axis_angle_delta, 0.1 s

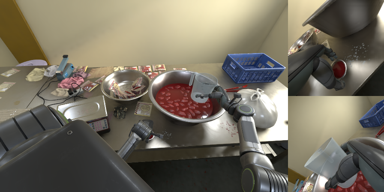R 799 200 300, -17 96 -21, 98 17 0, 106, tips 18 -10 148, 25 115 149, 5 113 149, -15 112 145, -33 108 129. L 482 341 37, 0 0 -100, -87 -50 0, 88, tips 18 -3 148, 28 -110 149, 8 -109 149, -12 -48 79, -25 -46 71. Camera 118 56 830, 54 48 -69, 66 -75 0

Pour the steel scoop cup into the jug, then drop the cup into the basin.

right position: 0.0 0.0 0.0; gripper: 9.0; thumb: -0.1 2.6 0.4; index: 0.0 -1.9 0.2; middle: 0.1 -1.4 0.0; ring: 0.0 -0.5 0.1; little: 0.0 -0.1 0.0
left position: 0.0 0.0 -1.3; rotation: 0.15 -0.99 0.00 0.1; gripper: 8.2; thumb: 0.0 -0.6 0.0; index: 0.0 0.2 0.0; middle: 0.0 0.2 0.0; ring: 0.0 0.0 0.0; little: 0.0 0.0 0.0
